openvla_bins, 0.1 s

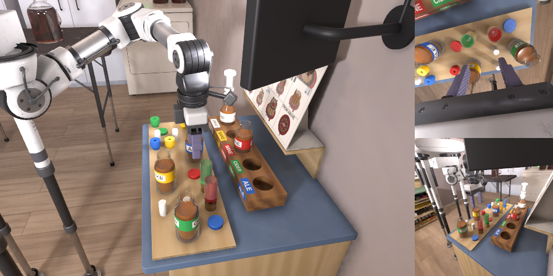R -32 20 707, 0 83 56, 20 55 -81, 55. Base. Camera 606, 1 -83 -56

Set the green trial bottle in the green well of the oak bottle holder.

125 138 114 127 126 127 127 128 128 128
